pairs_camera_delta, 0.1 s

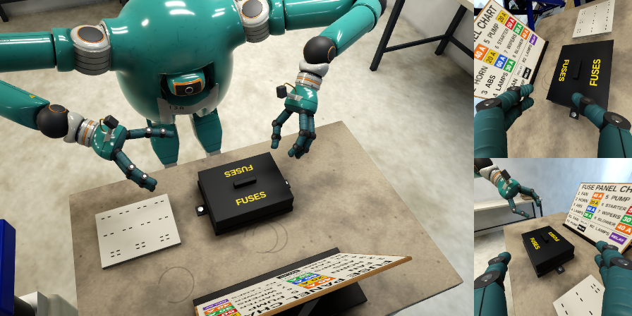R -179 -1 793, 92 34 18, -16 77 -61, 126, tips 0 -75 145, 12 74 147, -12 74 147. L 117 -27 831, -32 94 12, -52 -28 80, 59, tips 0 38 146, 12 -38 147, -12 -38 147. Base. Camera 814, 1 -61 -79

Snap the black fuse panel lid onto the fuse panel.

done
